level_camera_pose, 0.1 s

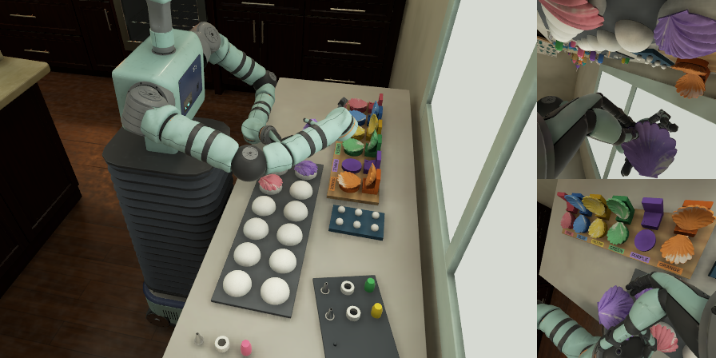R 134 765 1099, -62 25 74, 45 89 8, 81, tips 13 -9 104, 18 87 105, 3 85 106. L 107 781 1078, 92 -39 -8, 1 -17 99, 1, tips 12 -31 105, 18 -44 106, 4 -45 105. Base. Camera 1811, 0 66 75, 100 1 0
R534691525438525574545589508081t500500500i500500500m500500500 L527695520592461492501483599001t500500500i500500500m500500500 B500500500

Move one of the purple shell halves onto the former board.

R536688519440529575549587505081t500495497i500506497m500508498 L528696521595470490502476597000t501494498i500501499
